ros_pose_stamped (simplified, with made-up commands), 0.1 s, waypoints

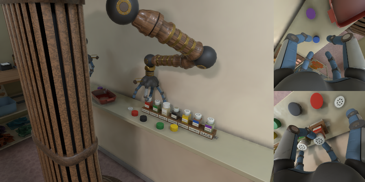R 508 -77 963, 0 0 -100, 95 31 0, 35, tips 0 -27 163, 116 0 177, 0 28 163, -116 0 177. L 441 560 1035, 1 0 -100, 0 -100 0, 75, tips 0 47 179, 47 0 179, 0 -47 179, -47 0 179. Base. Camera -485 -783 1531, 71 59 -39, 64 -77 1
right_pose: {position: {x: 0.5084, y: -0.0775, z: 0.9626}, orientation: {x: 0.588, y: 0.809, z: 0.002, w: 0.001}}
right_gripper: {position: 0.0352}
right_thumb: {thumb_x: 0.0000, thumb_y: -0.0271, thumb_z: 0.1626}
right_index: {index_x: 0.1161, index_y: -0.0003, index_z: 0.1768}
right_middle: {middle_x: 0.0000, middle_y: 0.0277, middle_z: 0.1631}
right_ring: {ring_x: -0.1157, ring_y: 0.0004, ring_z: 0.1768}
left_pose: {position: {x: 0.4411, y: 0.5598, z: 1.0350}, orientation: {x: 1.000, y: -0.001, z: 0.003, w: 0.001}}
left_gripper: {position: 0.0748}
left_thumb: {thumb_x: 0.0000, thumb_y: 0.0471, thumb_z: 0.1791}
left_index: {index_x: 0.0471, index_y: 0.0000, index_z: 0.1791}
left_middle: {middle_x: 0.0000, middle_y: -0.0473, middle_z: 0.1791}
left_ring: {ring_x: -0.0471, ring_y: 0.0000, ring_z: 0.1791}
base: {forward: 0.0000, left: 0.0000, turn_left: 0.000}

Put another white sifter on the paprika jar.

right_pose: {position: {x: 0.5081, y: -0.0779, z: 0.9728}, orientation: {x: 0.589, y: 0.808, z: 0.002, w: 0.001}}
right_gripper: {position: 0.0376}
right_thumb: {thumb_x: 0.0000, thumb_y: -0.0285, thumb_z: 0.1625}
right_index: {index_x: 0.1172, index_y: -0.0003, index_z: 0.1764}
right_middle: {middle_x: 0.0000, middle_y: 0.0294, middle_z: 0.1630}
right_ring: {ring_x: -0.1156, ring_y: 0.0004, ring_z: 0.1769}
left_pose: {position: {x: 0.4417, y: 0.5596, z: 1.0348}, orientation: {x: 1.000, y: -0.001, z: 0.003, w: 0.001}}
left_thumb: {thumb_x: 0.0000, thumb_y: 0.0472, thumb_z: 0.1791}
left_index: {index_x: 0.0472, index_y: 0.0000, index_z: 0.1790}
left_middle: {middle_x: 0.0000, middle_y: -0.0474, middle_z: 0.1791}
left_ring: {ring_x: -0.0472, ring_y: 0.0000, ring_z: 0.1790}
